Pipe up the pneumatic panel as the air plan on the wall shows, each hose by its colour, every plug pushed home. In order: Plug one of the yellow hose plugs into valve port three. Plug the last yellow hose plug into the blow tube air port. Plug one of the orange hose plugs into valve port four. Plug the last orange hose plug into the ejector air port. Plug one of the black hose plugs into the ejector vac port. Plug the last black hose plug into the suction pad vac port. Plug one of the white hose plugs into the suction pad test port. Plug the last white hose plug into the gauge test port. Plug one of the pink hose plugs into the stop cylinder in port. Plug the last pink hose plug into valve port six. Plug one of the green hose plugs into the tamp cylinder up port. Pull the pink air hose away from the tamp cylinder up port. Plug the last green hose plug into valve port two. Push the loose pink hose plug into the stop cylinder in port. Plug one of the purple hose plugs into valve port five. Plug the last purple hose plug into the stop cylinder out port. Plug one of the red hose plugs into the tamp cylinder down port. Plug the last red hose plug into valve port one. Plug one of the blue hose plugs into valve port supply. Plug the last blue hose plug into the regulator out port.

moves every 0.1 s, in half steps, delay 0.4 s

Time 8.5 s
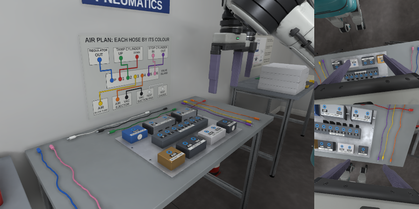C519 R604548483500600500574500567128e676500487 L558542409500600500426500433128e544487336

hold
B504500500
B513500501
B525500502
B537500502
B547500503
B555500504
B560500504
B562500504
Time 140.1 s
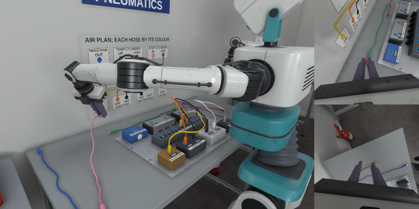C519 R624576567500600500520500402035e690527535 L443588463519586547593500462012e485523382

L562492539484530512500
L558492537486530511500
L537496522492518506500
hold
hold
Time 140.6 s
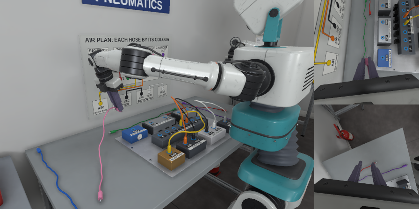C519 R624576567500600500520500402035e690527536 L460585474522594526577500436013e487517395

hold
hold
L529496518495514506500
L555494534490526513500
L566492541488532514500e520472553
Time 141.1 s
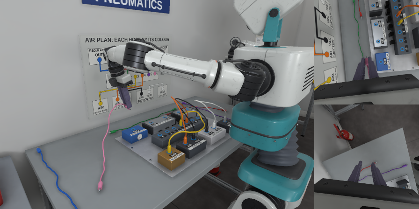C519 R624576567500600500520500402035e690527535 L467584478520596519570500428013e488515398

L564494539489532516500
L560498537492532516500
L560498537492530516500
L560498537492530516500
L562500536493532518500
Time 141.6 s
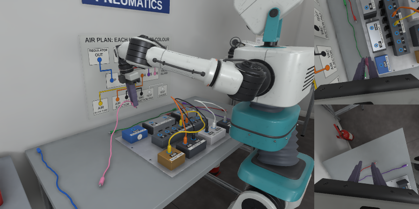C519 R624576567500600500520500402035e690526535 L478583485514599509554500416013e491510409

L561500534495532516500
L559502536498532517500
L558504534498530517500
L557504532499530518500e536482541
L556506531499532518500
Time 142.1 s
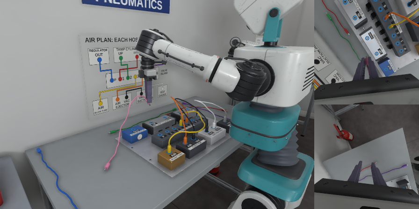C519 R624576567500600500520500402035e690527535 L495582495499600499527500404013e499506422

L554508529500532517500
L553510528503532518500
L552510526503532518500
L551512524503530518500
L551514524504530519500
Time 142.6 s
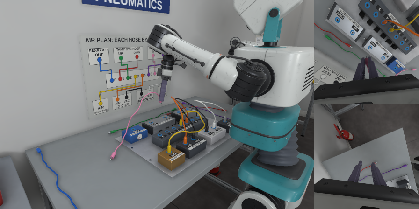C519 R624576567500600500520500402035e690527535 L511584504481598500496500400013e508503433

L548518524506532518500
L548522524506532515500
L546530521508530514500
L539538516508526514500
L524538509506516508500e520506517
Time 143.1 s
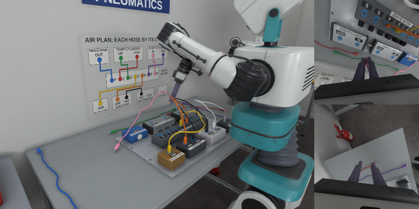C519 R624576567500600500520500402035e690527535 L526587511466593512467500406013e517501441

L508532504
L501520502
L500512500
hold
hold
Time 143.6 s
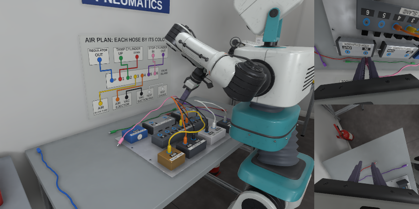C519 R624576567500600500520500402035e690527535 L535596516459588526447500415013e522502446

hold
L500498500498500501500
hold
L500500500
hold
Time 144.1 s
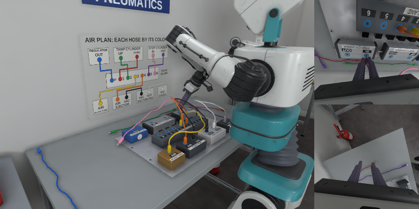C519 R624576567500600500520500402035e690527535 L535599516460588526447501415013e522503446

hold
hold
hold
hold
hold
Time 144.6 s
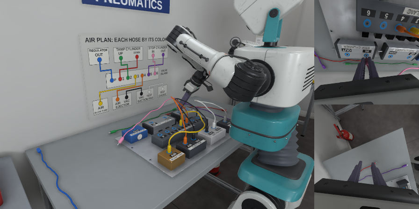C519 R624576567500600500520500402035e690527535 L535599516459588525447500415013e523503446

L502504499
L502508499
L500510500
L500510500
L500510500
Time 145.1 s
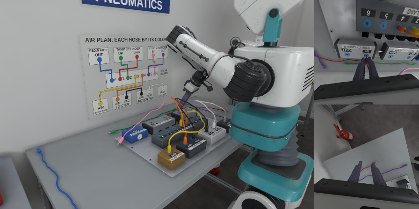C519 R624576567500600500520500402035e690527535 L535599516459588525447500415013e523504446

L500510500
hold
hold
hold
L500514500
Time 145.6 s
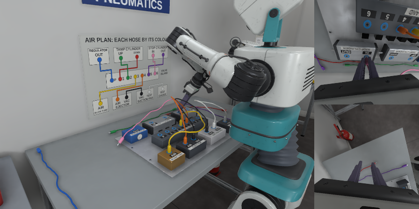C519 R624576567500600500520500402035e690527535 L535601516459588525447500415013e523505447

L500522500
L500528500
L500532500
L500532500
R498502501 L500526500
hold
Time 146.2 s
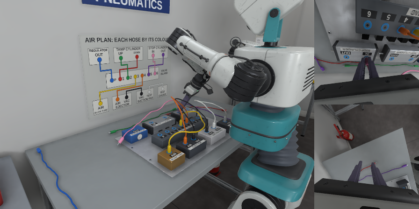C519 R624576566500600500520500402035e690527535 L535602516458587526447500415013e523506448

hold
hold
L500516500
L500506500
L500500500
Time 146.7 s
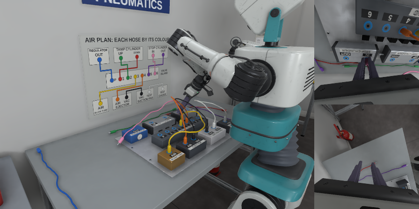C519 R624576566500600500520500402035e690527535 L535604516458587526447500415012e524506448

L500496500499502498515
hold
hold
hold
hold
hold
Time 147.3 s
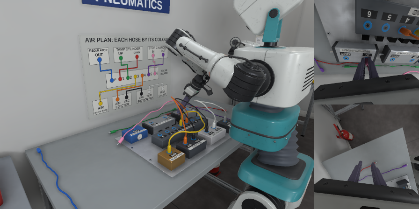C519 R624576567500600500520500402035e690527535 L535604516459588525446499416012e523506448

hold
hold
L511476492500498500500
L520450480499496498500
L507440460498486494500
L487442440497476492509
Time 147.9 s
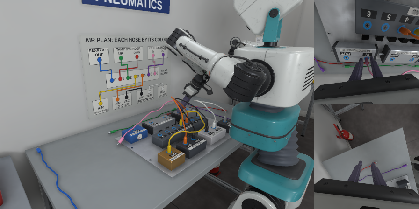C519 R624576567500600500520500402035e690527535 L535603516459588525446500416027e523506447

L463452430496470491500
L444466432494464492500
L428476434496462495500e462480449
L420482437498462497500e462482446
L415488436499464498500e461490444
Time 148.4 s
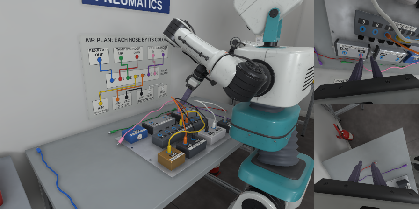C519 R624576566500600500520500402035e690527535 L534588503460590518461501408027e518496438

L413490438499464498500e461496444
L413492438499462498500e464498445
L412494436499462498500e467500442
L415498434499464498500e468504441
L418502434500464497500e471508442
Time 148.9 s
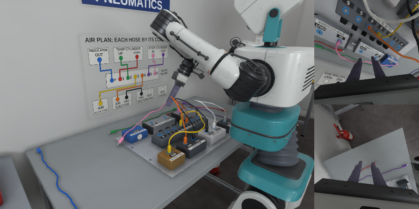C519 R624576567500600500520500402035e690527535 L512583486460592502495500400036e506492423

L418504434500464497500e472510443
L421508434500464497500e468524441
L426512435500464497500e467536442
L429516436502464496500e470544443
L432520436502464496500e474544445
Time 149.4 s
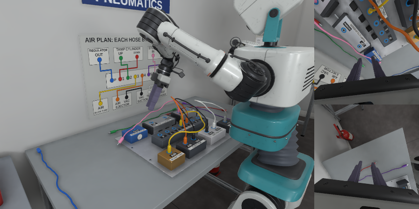C519 R624576567500600500520500402035e690527535 L488583467465593489530500405036e497494406

L436526438502464496500
L441534444503466498500
L450542453502470499500e486544468
L469540468500482500500e487544480
L486534485500492500500e494522492
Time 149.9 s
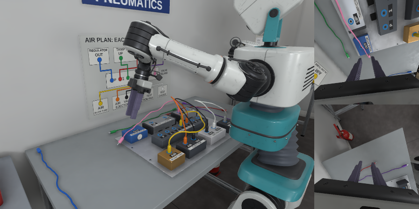C519 R624576566500600500520500402035e690527535 L469588450475595480561500421036e490505390

L496520498
L500510500
hold
hold
hold
